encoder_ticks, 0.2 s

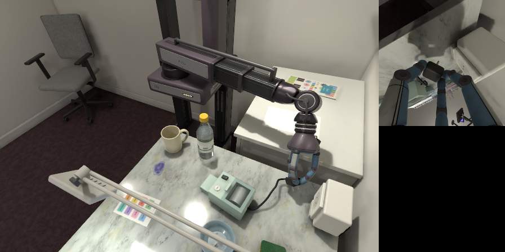R joints -76 107 100 -36 -69 46, 363 678 75, 63 21 -75, 58 52 63, 30, tips 0 -43 153, 4 6 148, -16 8 149. Torso joints 530. Camera 813 602 681, -58 -43 -69, -51 85 -10
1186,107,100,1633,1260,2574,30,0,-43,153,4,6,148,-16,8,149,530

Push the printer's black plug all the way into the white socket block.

1213,89,82,1653,1397,2506,15,0,-9,145,-1,-19,136,-4,-13,138,530
